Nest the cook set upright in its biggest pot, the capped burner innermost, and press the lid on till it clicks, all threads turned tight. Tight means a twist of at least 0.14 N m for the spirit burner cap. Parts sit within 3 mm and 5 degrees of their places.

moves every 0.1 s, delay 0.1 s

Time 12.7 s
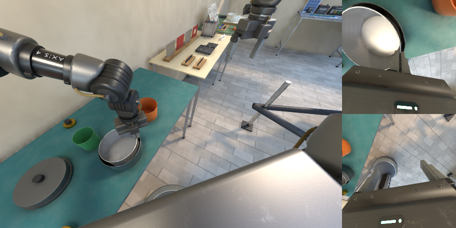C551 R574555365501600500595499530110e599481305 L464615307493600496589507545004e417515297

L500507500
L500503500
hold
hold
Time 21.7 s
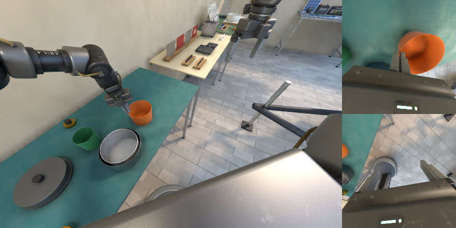C551 R574554365501600500595499530110e599481306 L445618347509600503594490533003e406523297

L499473498501503500500
L498455494500506500500e499467487
L497447487499508500500e497461482
L494444477500508500500e489458475
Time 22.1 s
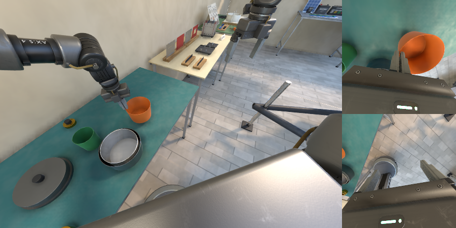C551 R574555365501600500595499530110e599481305 L444604345509600503596490527003e406513293

L491449466500509500500e480461469
L486460454500509500500
L484472445499510500500
L482485440499509499500
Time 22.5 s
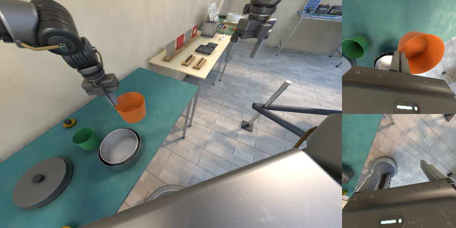C551 R574555365501600500595499530110e599481306 L440589332509600503598491517003e399503284

L483493438499509499500
L482499439499509500500e463494463
L484503442499509500500e469496466
L487508454499507500500
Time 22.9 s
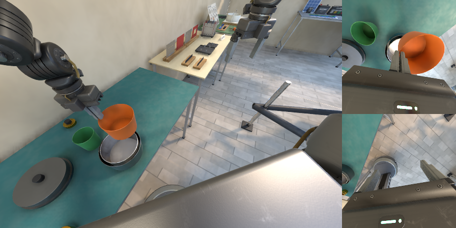C551 R574554365501600500595499530110e599481306 L434587307509600501599490504003e383498267

L492512469500505500500
L496511485500503500500
hold
L500501499
